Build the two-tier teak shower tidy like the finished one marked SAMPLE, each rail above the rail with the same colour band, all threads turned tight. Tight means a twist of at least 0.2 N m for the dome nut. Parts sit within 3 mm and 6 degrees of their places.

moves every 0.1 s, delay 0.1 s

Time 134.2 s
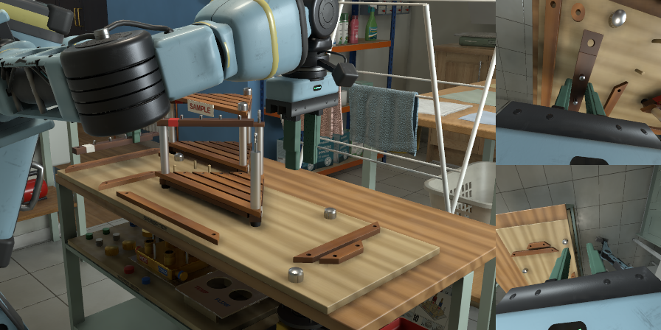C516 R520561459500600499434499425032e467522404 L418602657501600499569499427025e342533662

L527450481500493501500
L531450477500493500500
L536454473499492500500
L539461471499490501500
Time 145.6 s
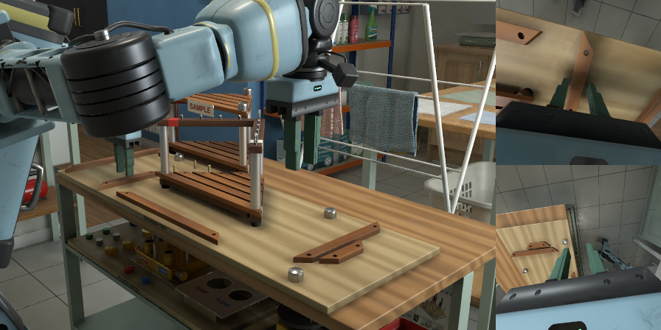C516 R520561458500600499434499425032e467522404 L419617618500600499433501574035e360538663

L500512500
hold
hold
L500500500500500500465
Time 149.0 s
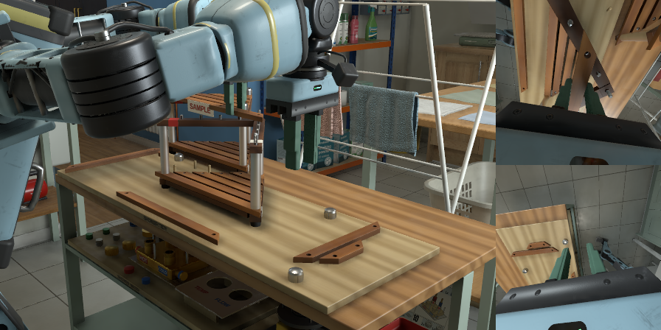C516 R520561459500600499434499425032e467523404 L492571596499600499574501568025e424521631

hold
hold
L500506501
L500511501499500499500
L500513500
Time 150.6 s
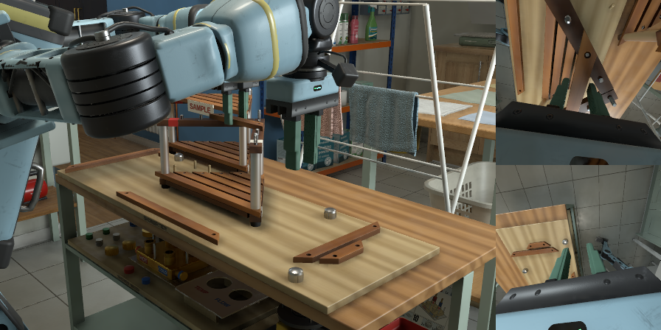C516 R520561458500600499434499425032e467523404 L493577596500600499573501568035e424525632

L496477505499497499500
L490473515498491498500
L483475526497485497500
L476474536497480496500e466488531
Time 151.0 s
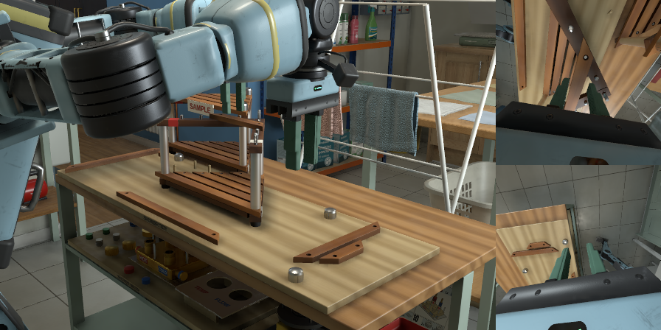C516 R521561458500600499434499425032e467523404 L490569599501600497569501573035e421522635

L471474543496476495500e457489535
L469480548496474494500e451494535
L467490551497474494500
L466494552498475494500
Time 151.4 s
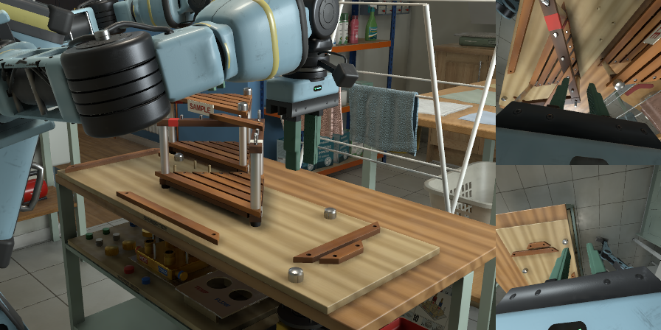C516 R520561458500600499434499425032e467522404 L479559617511599494540501592035e403518650

L465499553499474494500
L466501553499474494500
L466503552500475494500e446506514
L466509553501475494500e446508510
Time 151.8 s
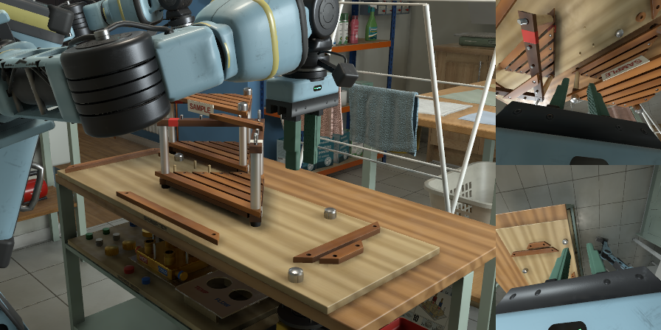C516 R520561458500600499434499425032e467522404 L464557640522598498502501600035e379521660

L467516551501476494500e451512506
L469526548502477494500e456511502
L472538543502479495500
L478544536502482495500
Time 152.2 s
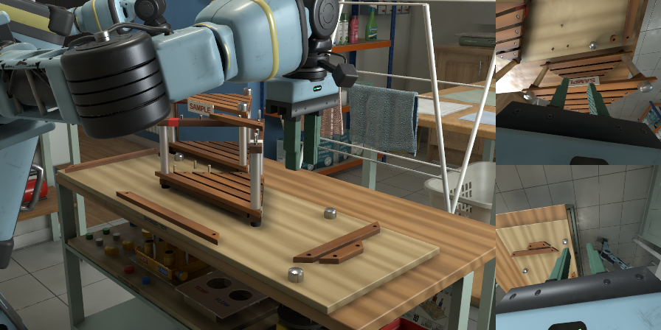C516 R520561458500600499434499425032e467522404 L449565662529595509466501594035e357526663

L481554530502484497500
L484555525502487497500
L485555521502489497500
L486554519502490498500
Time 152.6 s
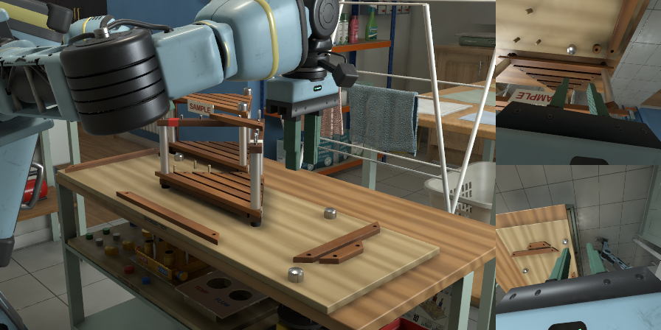C516 R520561458500600499434499425032e467522404 L441586676531593520443502582035e347531662

L489546516502491498500
L493534510502494499500
L497521505501497499500
L499511502
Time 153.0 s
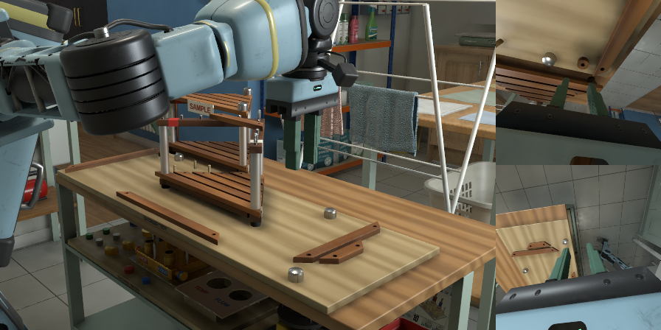C516 R520561459500600499434499425032e467522404 L436607683531592526433501574035e345535662

hold
hold
hold
hold
L500513500
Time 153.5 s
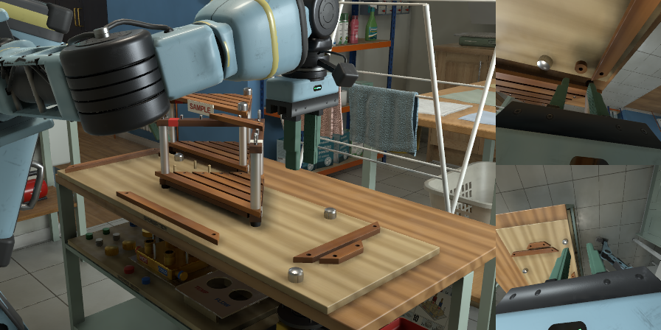C516 R520561458500600499434499425032e467522404 L435609683531591527432501574035e345536662

L500525500500500501500
L500527500e511503502
L500520500e507503501
L500511500e502504500
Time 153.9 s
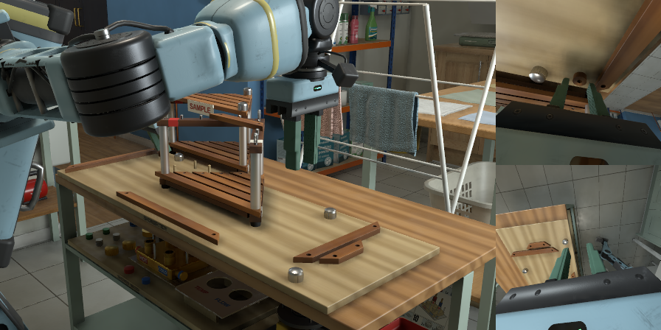C516 R520562459500600499434499425032e467522404 L436619684530592527432501574035e348537662

Le501500500
hold
L501500500500500500465
L500500500
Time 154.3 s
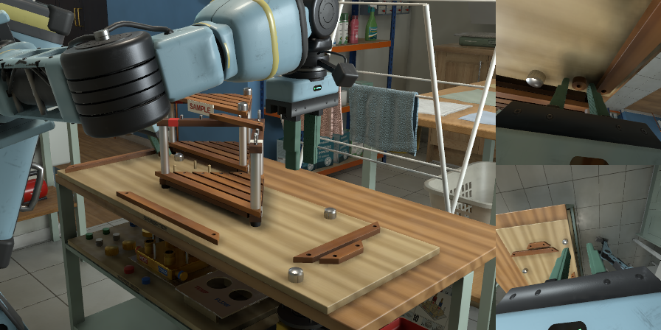C516 R520561458500600499434499425032e467522404 L436621683530591527432501574035e349538663

hold
hold
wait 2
L502489498500501500500
L506479494500504500500
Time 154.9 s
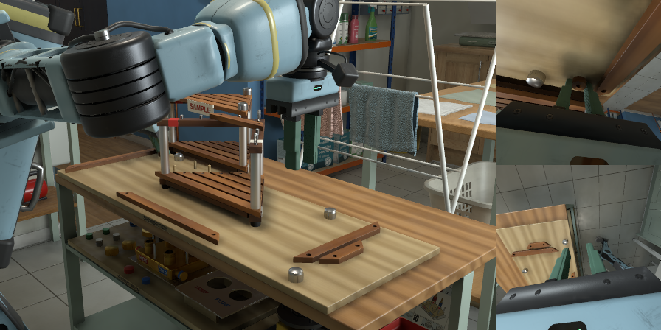C516 R520561458500600499434499425032e467522404 L436621683530592527432501574023e349538663

L515476484500510500500
L524478474500517500500
L534475465500523500500
L540473459500527500500
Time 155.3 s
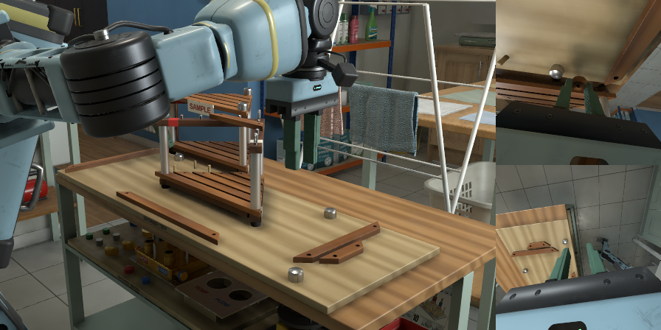C516 R520561458500600499434499425032e467522404 L442611677534591522444501583023e350536663

L542471455500529500500e530495501
L541470455500529500500e533492500
L540470456500528500500e535492499
L540471455500528500500e538493497
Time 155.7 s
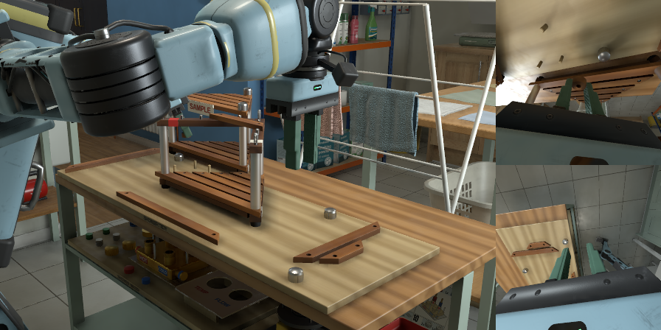C516 R520561458500600499434499425032e467522404 L459598658540591506484500599023e362534663

L540470456500528500500e541493494
L540470456500529500500e543492491
L539471455500529500500e547492487
L539471455500529500500e549491483
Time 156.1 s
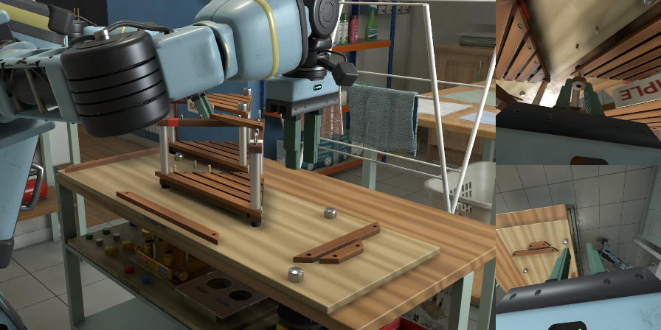C516 R520561458500600499434499425032e467522404 L477585638539591489527500596023e380531661

L539470456500529500500e550491478
L538471456500528500500e551491473
L538470456500528499500e550490468
L535474460500526499500e548491464
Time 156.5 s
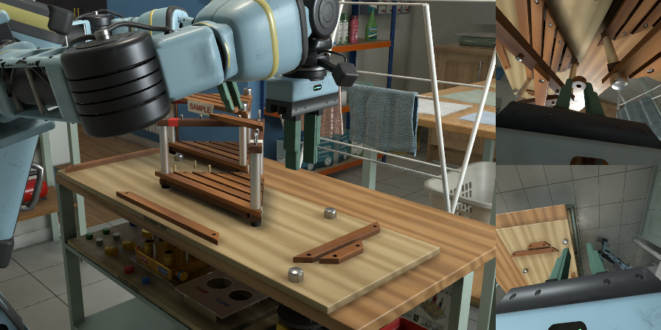C516 R520561459500600499434499425032e467522404 L494572618530591473566501575023e402527651

L529478466500522500500
L521486476500516500500
L512499486500510499500
L505509495
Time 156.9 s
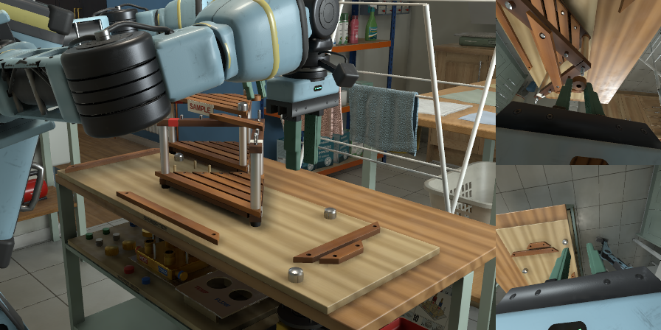C516 R521561458500600499434499425032e467522404 L507563604520591464587501550023e420523636

L502510500500501500500
hold
hold
hold
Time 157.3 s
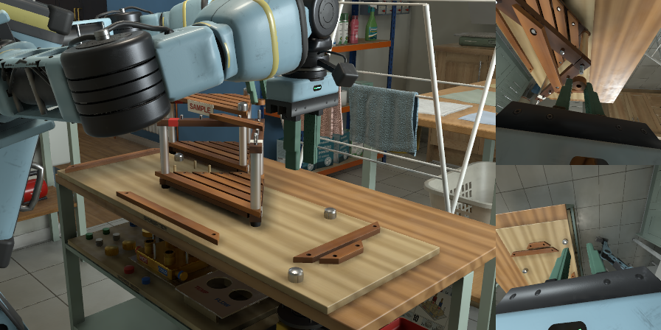C516 R520561459500600499434499425032e467522404 L508565603519591463589500546023e422525634

hold
hold
L499502503
L498505505
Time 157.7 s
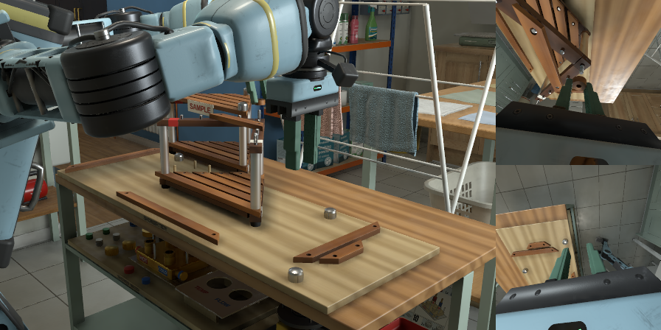C516 R520561458500600499434499425032e467522404 L508565603519591463589500546023e422525634

L498507503
L499508501
L500508500
L500506500
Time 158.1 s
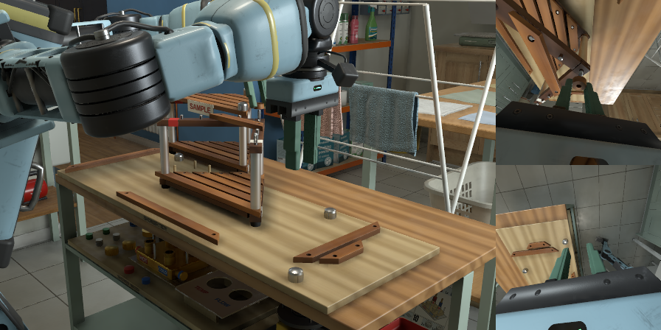C516 R520561458500600499434499425032e467522404 L507569604519591463589500546023e421526635

L500505500
L500506500
L500504500
hold
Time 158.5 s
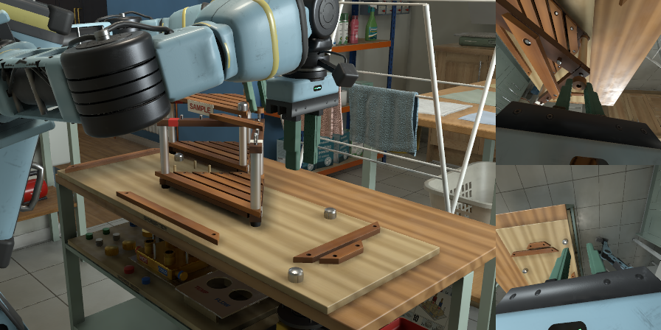C516 R520561458500600499434499425032e467522404 L508571604519591463589500546023e421528635

hold
L500508500
L500514500
L500511500
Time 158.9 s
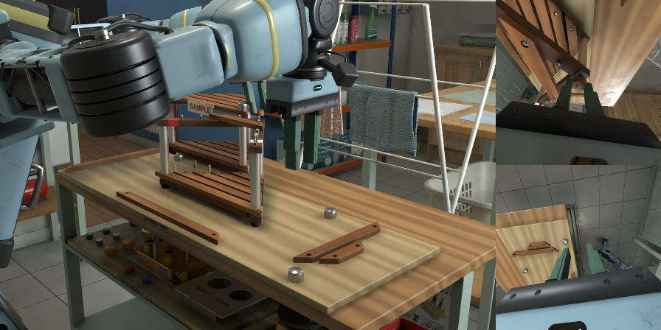C516 R520561458500600499434499425032e467522404 L508573604519591463589500546023e421529635

hold
L500500500501500500500
hold
L500500500500500500512
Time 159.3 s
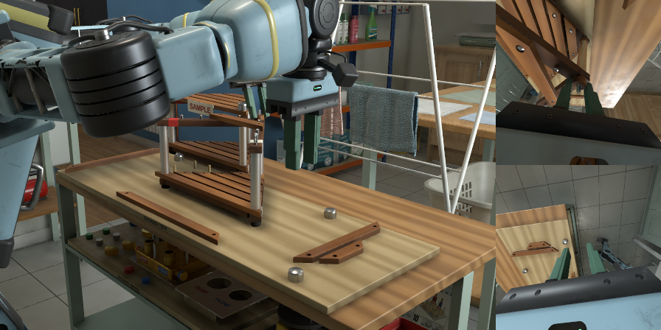C516 R520561458500600499434499425032e467522404 L508575604519591464589500546023e421530635

hold
hold
hold
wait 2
L500484500e501488499
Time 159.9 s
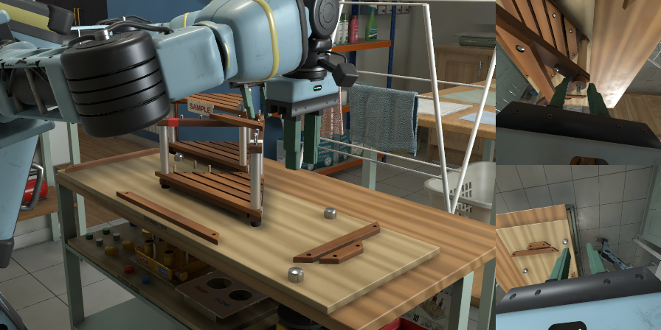C516 R520561458500600499434499425032e467522404 L508575604519591464589500546035e421530635

L500468500
L500463500
L500472500
L500483500
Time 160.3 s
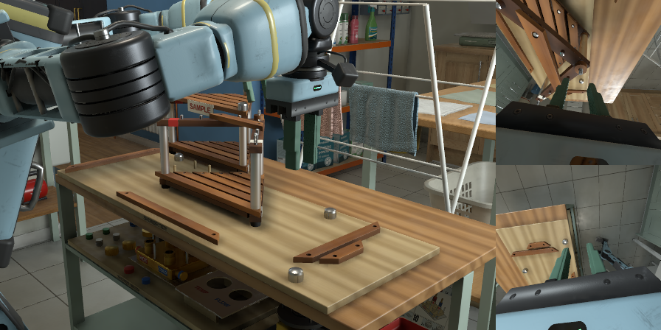C516 R520561458500600499434499425032e467522404 L507563604519591464589500546035e421524635

L500495500
hold
hold
B500500501
B500500510
